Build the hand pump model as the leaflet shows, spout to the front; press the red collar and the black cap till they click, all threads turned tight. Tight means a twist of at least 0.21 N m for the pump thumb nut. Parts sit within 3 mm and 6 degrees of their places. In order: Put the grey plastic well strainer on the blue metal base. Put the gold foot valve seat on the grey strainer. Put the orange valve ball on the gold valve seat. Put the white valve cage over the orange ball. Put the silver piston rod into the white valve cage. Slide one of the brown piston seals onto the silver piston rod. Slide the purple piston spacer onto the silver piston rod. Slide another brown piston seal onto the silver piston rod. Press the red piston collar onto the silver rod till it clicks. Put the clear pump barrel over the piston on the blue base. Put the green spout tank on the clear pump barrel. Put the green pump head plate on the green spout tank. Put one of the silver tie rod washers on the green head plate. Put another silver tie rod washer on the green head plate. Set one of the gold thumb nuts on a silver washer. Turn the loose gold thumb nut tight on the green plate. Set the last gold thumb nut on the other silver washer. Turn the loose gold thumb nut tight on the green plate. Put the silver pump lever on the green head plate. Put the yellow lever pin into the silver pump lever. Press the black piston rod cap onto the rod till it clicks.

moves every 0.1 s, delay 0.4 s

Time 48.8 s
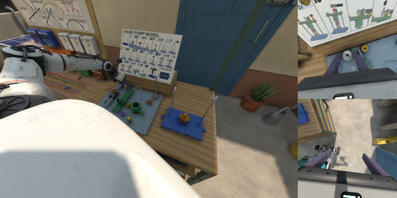C546 R616549211500600500572500430128e605516145 L456629415526587542585500447052e404539327 E545546

L500500500500500500460
L500500500500500500460
L500500500500500499460
L500500500500500500490
L500500500500500500490
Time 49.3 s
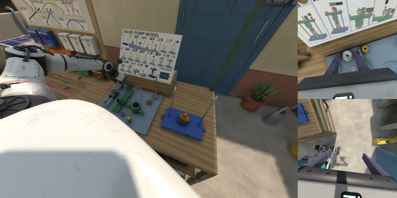C546 R616549211500600500572500430128e605516145 L456630415526587542585500447052e404539327 E545546

L501498500500500500490
L501489499
L505479497
L515469489
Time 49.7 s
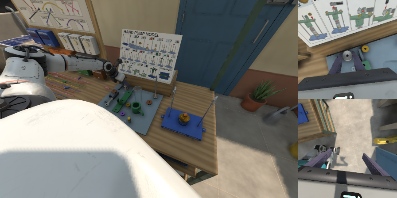C546 R616549211500600500572500430128e605516145 L456630415526587542585500447038e404539327 E545546

L525464481
L531462477
L534465475
L536467474
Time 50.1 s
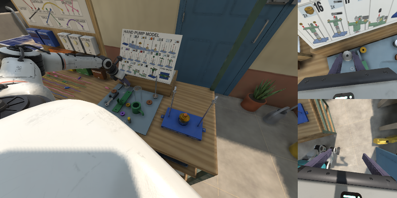C546 R616549211500600500572500430128e605516145 L457623414526587543585500447038e403538326 E545546

L537469474
L538471472
L539472471
L539475471
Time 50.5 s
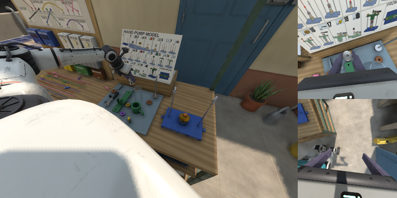C546 R616549211500600500572500430128e605516145 L471608404526587543585501447038e400537323 E545546

L540478470e519494515
Re499498499 L542484469e523492517
L544490469e529492519
L546496471
